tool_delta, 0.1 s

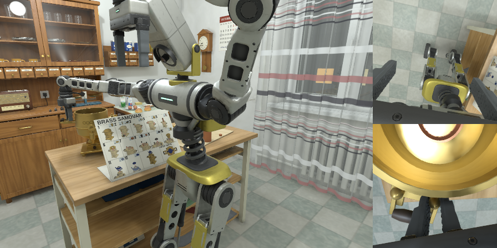R -665 300 1213, -1 100 0, 76 0 -64, 16. L -130 -4 543, 0 100 0, -63 0 78, 110. Base. Camera 524, 0 27 96, 100 1 0

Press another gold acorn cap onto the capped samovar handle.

R499500500500501500484 L501501499500500500500
